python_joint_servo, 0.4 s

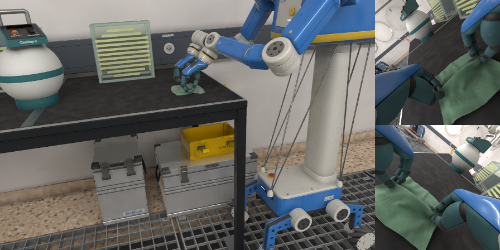R joints 6 36 -18 114 23 -70 34, 520 -220 846, 0 11 -99, 100 0 0, 0, tips 15 44 122, 20 57 124, 4 54 123. L joints 41 16 -60 96 10 -81 73, 522 -82 847, 0 -11 -99, -100 4 -1, 0, tips 17 -43 122, 21 -58 125, 4 -56 124. Torso joints 660. Base. Camera 818 1095 1172, -21 -90 -37, -97 25 -6
right.servo_j([0.111, 0.630, -0.318, 1.998, 0.404, -1.222, 0.590])
right.gripper.move(0.000)
right.move_thumb(0.015, 0.044, 0.122)
right.move_index(0.020, 0.057, 0.124)
right.move_middle(0.004, 0.054, 0.123)
left.servo_j([0.714, 0.278, -1.051, 1.684, 0.176, -1.407, 1.274])
left.gripper.move(0.000)
left.move_thumb(0.017, -0.043, 0.122)
left.move_index(0.021, -0.058, 0.125)
left.move_middle(0.004, -0.056, 0.124)
torso.move(0.660)
base.move(0.000, 0.000, 0.000)

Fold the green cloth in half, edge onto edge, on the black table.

right.servo_j([0.138, 0.649, -0.292, 2.041, 0.453, -1.292, 0.595])
right.move_thumb(0.018, 0.061, 0.114)
right.move_index(0.020, 0.043, 0.118)
right.move_middle(0.004, 0.052, 0.121)
left.servo_j([0.734, 0.280, -1.012, 1.724, 0.221, -1.462, 1.254])
left.move_thumb(0.018, -0.062, 0.113)
left.move_index(0.020, -0.042, 0.119)
left.move_middle(0.004, -0.051, 0.121)
